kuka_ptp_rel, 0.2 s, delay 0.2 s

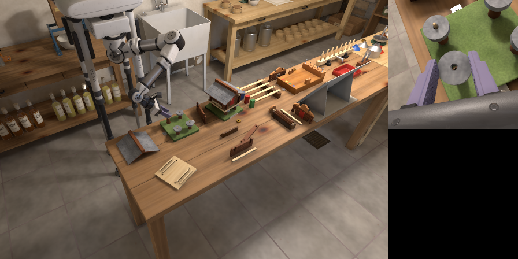R joints -51 108 116 134 112 100 -159, 613 107 912, 18 68 -71, 97 -25 0, 39. Torso joints 680. Base. Camera 1656 -376 1873, -61 39 -69, 54 84 0

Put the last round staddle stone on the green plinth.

PTP_REL {A1 0.40, A2 -0.75, A3 0.97, A4 -0.35, A5 0.87, A6 -0.13, A7 -0.43}
GRIP(31.4)
